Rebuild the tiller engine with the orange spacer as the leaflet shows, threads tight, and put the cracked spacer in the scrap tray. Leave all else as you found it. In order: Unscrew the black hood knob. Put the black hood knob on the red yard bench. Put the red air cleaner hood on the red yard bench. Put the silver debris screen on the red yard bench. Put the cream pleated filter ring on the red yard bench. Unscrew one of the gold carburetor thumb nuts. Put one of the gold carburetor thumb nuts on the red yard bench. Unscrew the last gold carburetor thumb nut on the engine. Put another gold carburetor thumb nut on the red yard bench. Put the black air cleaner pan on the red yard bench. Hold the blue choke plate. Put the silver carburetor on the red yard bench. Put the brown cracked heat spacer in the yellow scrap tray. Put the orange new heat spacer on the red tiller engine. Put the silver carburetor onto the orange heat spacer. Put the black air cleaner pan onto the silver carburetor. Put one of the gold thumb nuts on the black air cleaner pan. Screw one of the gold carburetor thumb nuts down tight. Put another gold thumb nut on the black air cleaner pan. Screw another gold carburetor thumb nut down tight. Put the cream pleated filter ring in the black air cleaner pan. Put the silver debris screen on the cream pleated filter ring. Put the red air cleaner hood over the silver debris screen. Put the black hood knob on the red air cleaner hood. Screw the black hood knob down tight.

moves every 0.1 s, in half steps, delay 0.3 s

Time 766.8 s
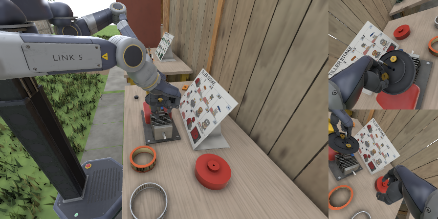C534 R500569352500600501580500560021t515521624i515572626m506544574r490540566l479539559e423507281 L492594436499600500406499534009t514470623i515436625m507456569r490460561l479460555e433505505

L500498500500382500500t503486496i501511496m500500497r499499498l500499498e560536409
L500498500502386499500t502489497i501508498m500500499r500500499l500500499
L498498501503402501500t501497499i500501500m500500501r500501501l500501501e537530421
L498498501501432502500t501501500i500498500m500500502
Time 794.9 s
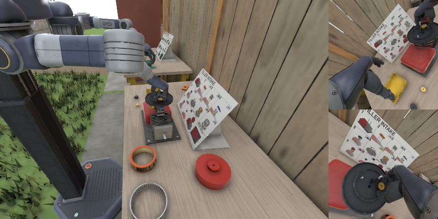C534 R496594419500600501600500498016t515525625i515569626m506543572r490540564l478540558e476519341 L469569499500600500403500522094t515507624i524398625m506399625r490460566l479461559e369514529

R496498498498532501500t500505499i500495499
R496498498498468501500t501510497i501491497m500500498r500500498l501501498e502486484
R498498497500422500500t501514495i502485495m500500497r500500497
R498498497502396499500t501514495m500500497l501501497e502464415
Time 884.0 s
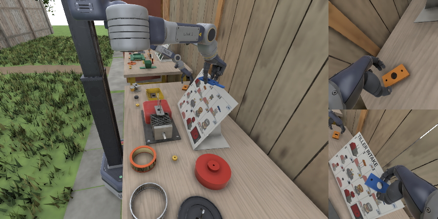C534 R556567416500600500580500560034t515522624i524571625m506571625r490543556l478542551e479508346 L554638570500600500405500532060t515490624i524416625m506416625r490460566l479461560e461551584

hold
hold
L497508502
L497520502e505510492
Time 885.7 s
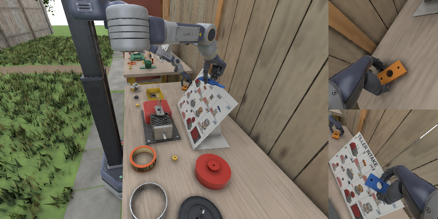C534 R556567416500600500580500560034t515521624i524571625m507571625r490543556l478542551e479508346 L553646570500600500405500532041t515480624i524425625m506425625r490460565l479461558e462557581

Rt504521495i498488496 L498452501r500500497l500499498
L498436501t501480495m500510497l500500498e496450524
L497434499i499511498r500499497l500500498e498448523
L497442499e499458517
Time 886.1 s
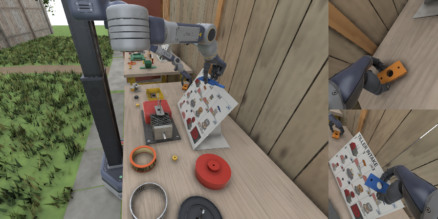C534 R556567416500600500580500560034t515521624i524571625m507571625r490543556l478542551e479508346 L553643570500600500405500532039t515479624i524426625m506426625r490460561l479460555e461555582

L497458499
L499470498t502479495r500499499l500499499
L499482498
Rt501521495m499491497
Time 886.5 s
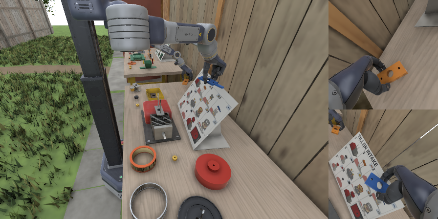C534 R555567416500600500580500560034t517521624i524571625m507571625r490543556l478542551e479508346 L553629570500600500405500532039t515480624i524426625m507426625r490459558l479460552e460544587

Lr499499499l500499499
hold
hold
B496497500
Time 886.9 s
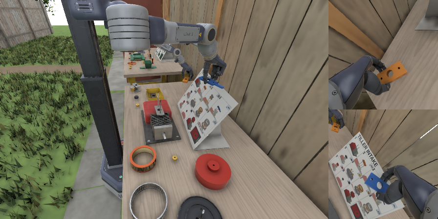C534 R556567416500600500580500560034t516521624i523571625m507571625r490543556l478542551e479508346 L553625570500600500405500532039t515480624i524426625m507426625r490459557l478459552e459542588

B488490500
B479483500
B471477500
B464472500
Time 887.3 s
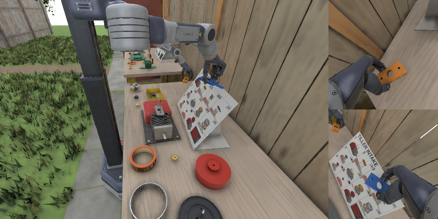C534 R555567416500600500580501560034t516521624i523571625m507571625r490543556l478542551e478508346 L553626569499600500405500532039t515480624i524426625m507426625r490458556l478458551e459542587

Rt500522495i499488497 B458468500
B453464500
B450461500
B449460499
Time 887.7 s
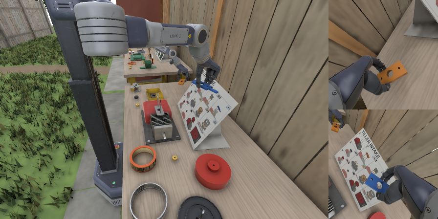C534 R543567402500600500580500560034t516521624i523571625m507571625r490543556l478542551e468508334 L541625555500600500405500532039t515480624i524426625m507426625r490458556l478458551e449541576

B448460499
B449461500
B452463500
Lt503479495m499510498r500499500 B457467500
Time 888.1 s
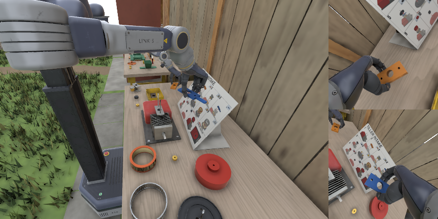C534 R525567380500600500580500560034t515521625i524571625m507571625r490543556l478542551e450508313 L523625534500600500405500533039t515480624i524426625m507426625r490458556l478458551e431542555

B462471500
B469476500
B476481500
B485488500
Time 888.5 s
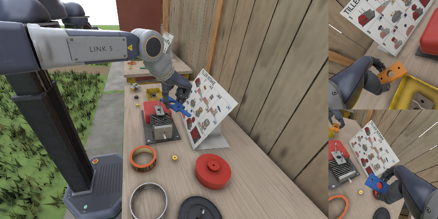C534 R508567360500600500580500560034t514521625i524571625m507571625r490543556l478542551e433508293 L506625514500600500405500532039t516480624i524426625m506426625r490457556l478458551e414542535

B493494500
hold
hold
hold
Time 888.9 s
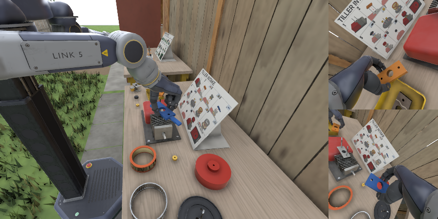C534 R500567351500600500580500560034t514521625i524571625m507571625r490543556l478542551e424508282 L498625505500600500405500533039t516480624i524426625m506426625r490457556l478458551e405542524

Rt503522495i499489498
hold
hold
hold
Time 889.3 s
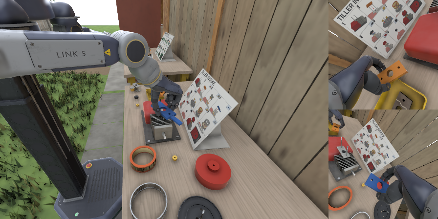C534 R501567352500600500580500560034t515521625i524571625m507571625r490543556l478542551e424508282 L499626505499600500405500532039t516480624i524426625m506426625r490457556l478458551e405542523

hold
L498490489500498500500
L496476479500496500500
R496498498 L494460466500494500500
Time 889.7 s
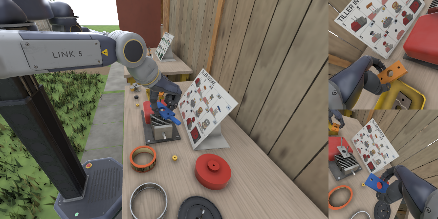C534 R500567352500600500580500560034t515521625i524571625m507571625r490543556l478542551e424508282 L498625505500600500405500532039t516480624i524426625m506426625r490457556l478458551e405542524

L495450451500492500500
L494440435500488500500
L491432423500482500500t501479495m500509497e528416496
L491426416498478501500e512458497
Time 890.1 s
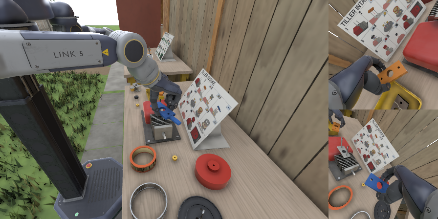C534 R500567352500600500580500560034t515521625i524571625m507571625r490543556l478542551e424508282 L498619499500600500404500529039t516480624i524426625m506426625r490457556l478458551e405536525

L493424414498476501500e509488496
L492426417500474500500e524486489
L494428416500474500500e537478483
L494436409500474500500e552482474
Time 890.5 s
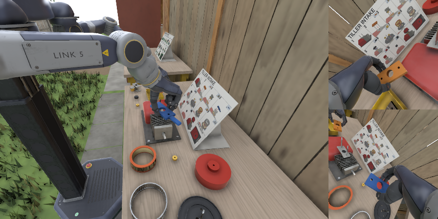C534 R500567352500600500580500560034t515521625i524571625m507571625r490543556l478542551e424508282 L496605482499600500401499516039t516480624i524426625m506426625r490457556l478458551e410521525

L493446404500476500500e563486464
L490462399500478500500e572492453
L490476399500480500500e579496442
L491490408498484501500e573506439
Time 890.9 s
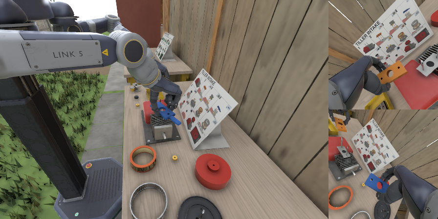C534 R500567352500600500580500560034t515521625i524571625m507571625r490543556l478542551e424508282 L495590463500600500400500497039t516480624i524426625m506426625r490457556l478458551e417517521

L491502420498488501500e562510441
L493512438500492500500
L494516454500494500500
L495518474
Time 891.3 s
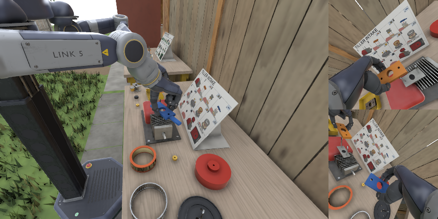C534 R500567351500600500580500560034t515521625i524571625m507571625r490543556l478542551e424508282 L494586442499600500401499483039t516480624i524426625m506426625r490457556l478458551e433516509

L496516491
L497512499499500498500
hold
L497500502
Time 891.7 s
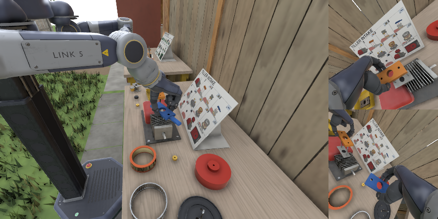C534 R500567351500600500580500560034t515521625i524571625m507571625r490543556l478542551e424507281 L493589433499600500402499479039t516480624i524426625m506426625r490457556l478458551e441520500

hold
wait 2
Lt500479495
hold
L497498502
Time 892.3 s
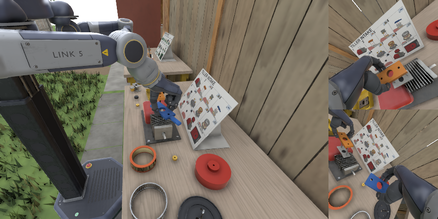C534 R500567351500600500580500560034t515521625i524571625m507571625r490543556l478542551e424507281 L493591433500600500402500479039t516480624i524426625m506426625r490457556l478458551e441521500

hold
hold
hold
L499500503496500498500
